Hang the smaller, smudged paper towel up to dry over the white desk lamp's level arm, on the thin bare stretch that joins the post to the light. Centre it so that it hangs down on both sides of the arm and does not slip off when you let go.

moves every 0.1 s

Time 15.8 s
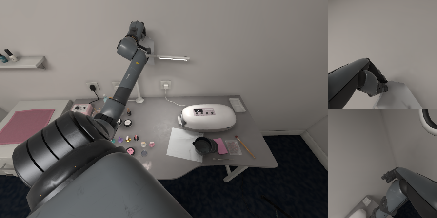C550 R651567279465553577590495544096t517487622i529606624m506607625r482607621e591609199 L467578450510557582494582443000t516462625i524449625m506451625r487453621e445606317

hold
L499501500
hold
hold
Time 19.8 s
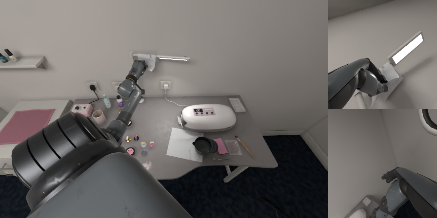C550 R651567279465553577590495544096t517487622i529606624m506607625r482607621e591609199 L466623443524541588477591465000t516462625i524449625m506451625r487453621e449614307

hold
hold
hold
Lt502487496i500506498m500502498r500497500
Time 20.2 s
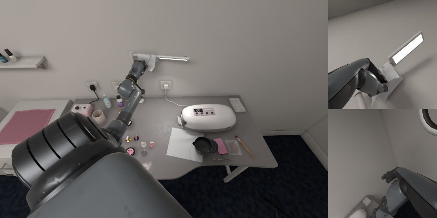C550 R651567279465553577590495544096t517487622i529606624m506607625r482607621e591609199 L466623443524541588477591465000t516462625i524449625m506451625r487453621e449614307

L500501499t501492498i500502499m500500499r500496500
L499502499t501502499i501494499m500491499r499493500
L499502499t501497499i500495501m500497500r500496500
L499502499t501503499i501491499m500491500r499492500
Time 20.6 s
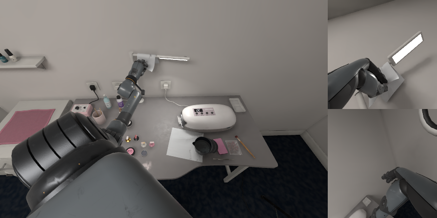C550 R651567279465553577590495544096t517487622i529606624m506607625r482607621e591609199 L466623443524541588477591465000t517461624i524445625m506445625r487447621e449614307

Lt500501499i500496499m500498500r500496500
L499501499t500507500i501494499m500493500r499492500
L499500497t500503500i500499500m500499500r500497500
L498498492t500508500i501494500m500494500r499493500
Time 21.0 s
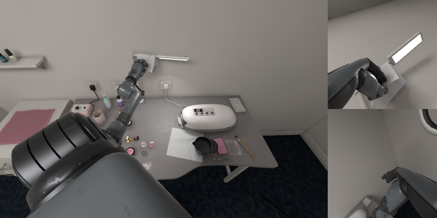C550 R651567279465553577590495544096t517487622i529606624m506607625r482607621e591609199 L465624442524541588477591465010t517466623i525440625m506440625r486440621e449614306

L496494486t500503500i500498500m500498500r500497500
L494491481t500508500i501492500m500492500r499492500
L493490478t500502500i500498500m500497500r500498500
L492487473t500507500i501493500m500493500r499493500
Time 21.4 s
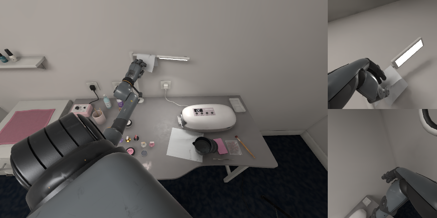C550 R651567279465553577589495544096t517487622i529606624m506607625r482607621e591609199 L463620433524541588476590465021t517472623i525434624m506434625r486434621e445617298

L491484469t500502500i500498500m500498500r500498500
L489481463t500508500i501493500m500493500r499493500
L488478460t500502500i500498500m500498500r500498500
L487478459t500507500i501493500m500493500r499493500
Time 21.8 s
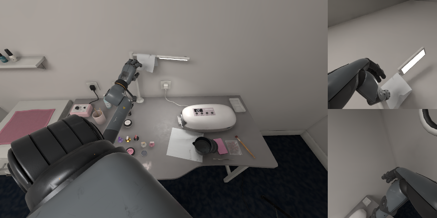C550 R651567279465553577589495544096t517487622i529606624m506607625r482607621e591609199 L459611417524541588476590465032t517477623i526429624m506429625r485428621e437619282

L488479461t500502500i500498500m500498500r500498500
L491484470t500507500i501493500m500493500r499493500
L495490482t500507500i501494500m500494500r499494500
L498496492
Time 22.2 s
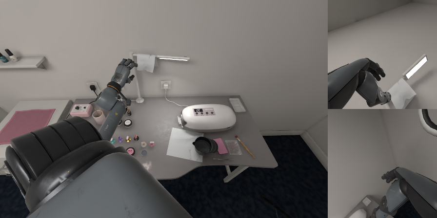C550 R651567279465553577590495544096t517487622i529606624m506607625r482607621e591609199 L456605406524541588476590465046t517484623i526422624m506422625r485421621e431617270

hold
hold
hold
hold
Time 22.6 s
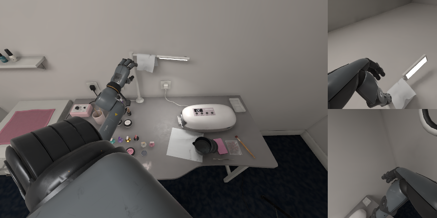C550 R651567279465553577590495544096t517487622i529606624m506607625r482607621e591609199 L456606406524541588476591465049t517486623i527420624m506420625r484420621e431617269

hold
hold
hold
hold
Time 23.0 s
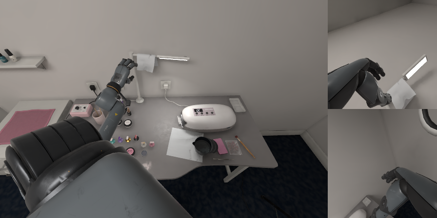C550 R651567279465553577590495544096t517487622i529606624m506607625r482607621e591609199 L456606406524541588476591465050t517486623i527420624m506420625r484420621e431617269

hold
hold
hold
hold
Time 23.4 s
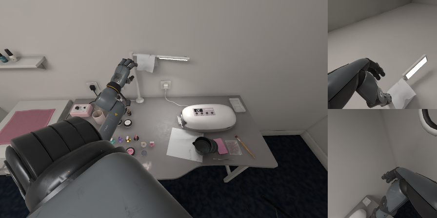C550 R651567279465553577590495544096t517487622i529606624m506607625r482607621e591609199 L456606406524541588476591465050t517486623i527420624m506420625r484420621e431617269

hold
hold
hold
hold
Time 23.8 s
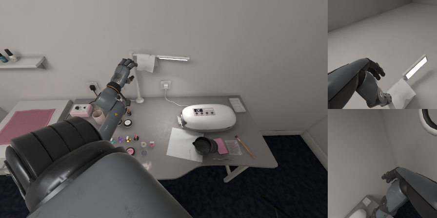C550 R651567279465553577590495544096t517487622i529606624m506607625r482607621e591609199 L456606406524541588476591465050t517486623i527420624m506420625r484420621e431617269

done
